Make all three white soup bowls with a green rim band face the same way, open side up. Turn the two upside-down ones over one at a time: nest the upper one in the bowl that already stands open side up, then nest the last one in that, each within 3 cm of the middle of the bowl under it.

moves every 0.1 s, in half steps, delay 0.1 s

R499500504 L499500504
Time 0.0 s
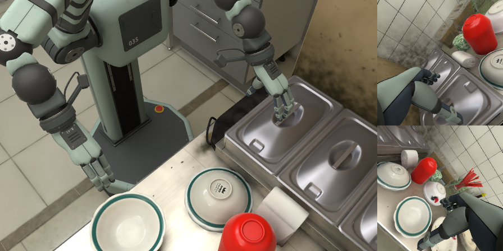C556 R459656334501600500568500427081t513490603i518589604m503590605r489590602e454586411 L552663377500600500433500574080t513510603i518411604m503411605r489410602e532594464

hold
Li501500500r500509501
Lm501500500r500536496
Li502500500m502500500r502554473
Lr502545457
Lr502521462
Lr501504480
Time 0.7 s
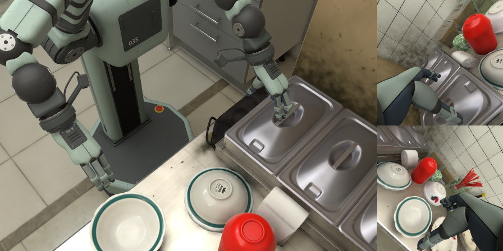C556 R459656334501600500568500427081t513490603i518589604m503590605r489590602e454586411 L552662377500600500432500574080t513510603i520411604m505411605r491463579e532594464

hold
Li500501501r500499495
L493506494500506500500t500497501i500506501m500504500
L483512480500514500500t500495501i500507501m500505500
L474516468500522500500i500504500m500505500
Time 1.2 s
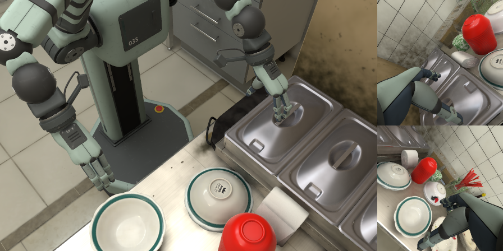C556 R459656334501600500568500427081t513490603i518589604m503590605r489590602e454586411 L551663376500600500434500575080t513510603i520414605m505411605r492466556e532594463

L468520460498530499500t500496501i500499499m500505500
L465524457498534499500t500497500i500497498
L462524452500534500500i500497498
L462528452500534500500i501497498
L462530452500536500500i501497498
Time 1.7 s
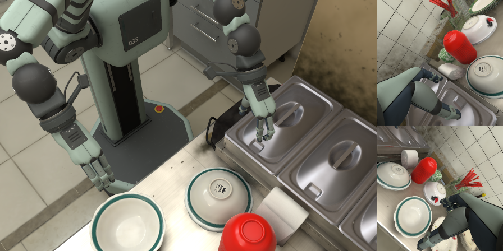C556 R459656334501600500568500427081t513490603i518589604m503590605r489590602e454586411 L543668364500600500457500590071t513503605i519421607m505418605r491466555e532599456

L462532452500536500500t500497500i501493498m500501500
L462536452498534499500t500491501i500496499m500504500r500500499
L462546452498534501500t500501500i500495498m500499500r500501500
L463556454499534502500t500503500i500498499m500499500
L469562462500530500500i500498499r500500501
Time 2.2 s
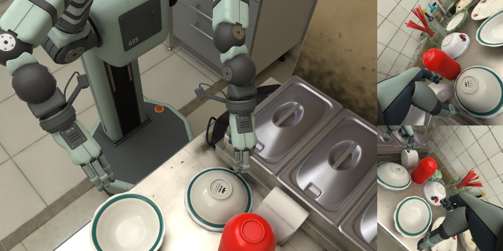C556 R459656334501600500568500427081t513490603i518589604m503590605r489590602e454586411 L533677351500600500486500599066t513498605i520419607m505420605r491466555e531609445

L475566472498522499500i500498499
L484560483498514499500i500497498
L490548491498508499500i500497498
L496530499t500495501i500495499m500502500r500500499
Lt500487501i500498500m500506500r500500498
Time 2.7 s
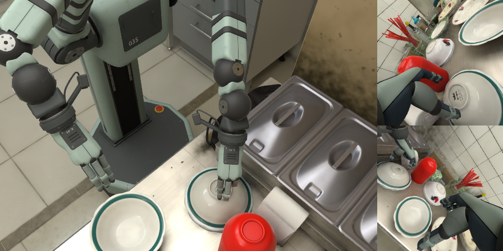C556 R459656334501600500568500427081t513490603i518589604m503590605r489590602e454586411 L527693342500600500508500600071t513503605i519421607m505419605r491466556e529622436

L498502506t500479501i500503501m500510500r500500497
L499500504t501482500i500506501
Lt500511499i501497498m500494500r500500502
Li501495498
Li500496498r500500502
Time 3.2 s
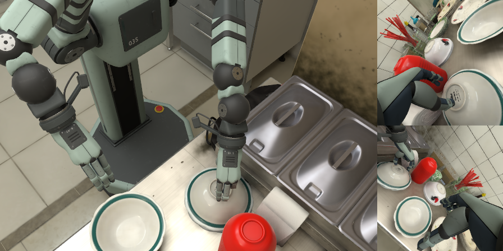C556 R459656334501600500568500427081t513490603i518589604m503590605r489590602e454586411 L526696342500600500508500600049t513486606i519423607m505426605r491466553e529623436

L498500506
L500500508
L500498508
hold
hold
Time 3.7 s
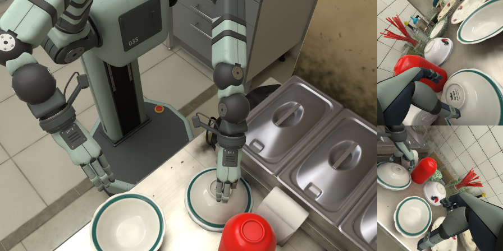C556 R459656334501600500568500427081t513490603i518589604m503590605r489590602e454586411 L526696342500600500508500600071t513503605i519419605m505418605r491466556e530623436

hold
L498504506
L498508506
L498510506
L498510506
L496510505
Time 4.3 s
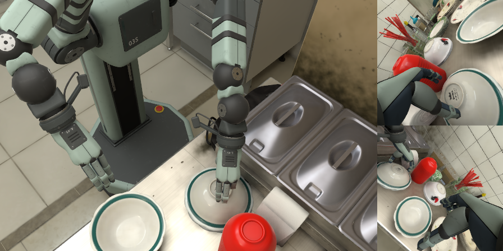C556 R459656334501600500568500427081t513490603i518589604m503590605r489590602e454586411 L526697342500600500508500600071t513503605i519419605m505418605r491466556e530623436

L496510507
L496510507
L496508505
L496510505
L498512506
